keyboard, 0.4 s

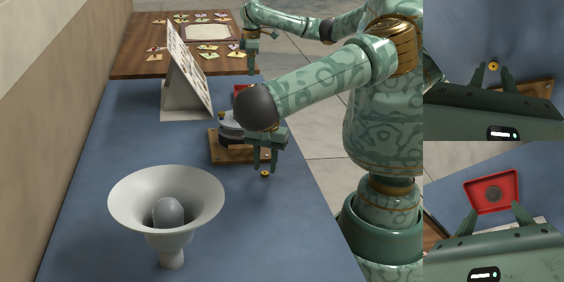R 139 562 1613, 0 100 0, -1 0 -100, 75. L 139 655 1060, 0 100 -1, -93 1 38, 34. Base. Camera 688, -1 47 88, 100 1 0

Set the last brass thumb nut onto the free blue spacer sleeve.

L> f16
